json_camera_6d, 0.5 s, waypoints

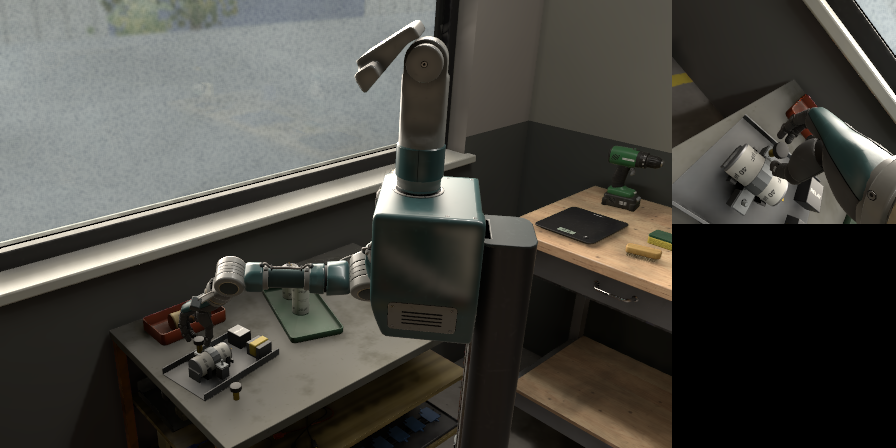R -338 281 1614, 0 91 41, -86 -21 47, 36, tips 15 21 125, 24 72 125, 6 72 125, -10 40 65, -22 40 58. Base. Camera 1800, 1 -92 -39
{"arm": {"position": [-0.338, 0.281, 1.614], "rotation": [-0.511, 0.354, -0.783, -0.860, -0.207, 0.467], "gripper": 0.036, "thumb": [0.015, 0.021, 0.125], "index": [0.024, 0.072, 0.125], "middle": [0.006, 0.072, 0.125], "ring": [-0.010, 0.040, 0.065], "little": [-0.022, 0.040, 0.058]}, "base": [0.000, 0.000, 0.000]}

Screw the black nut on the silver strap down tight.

{"arm": {"position": [-0.338, 0.280, 1.618], "rotation": [0.330, 0.385, -0.862, -0.944, 0.135, -0.302], "gripper": 0.036, "thumb": [0.015, 0.022, 0.125], "index": [0.024, 0.072, 0.125], "middle": [0.006, 0.073, 0.126], "ring": [-0.010, 0.041, 0.066], "little": [-0.022, 0.039, 0.059]}, "base": [0.000, 0.000, 0.000]}
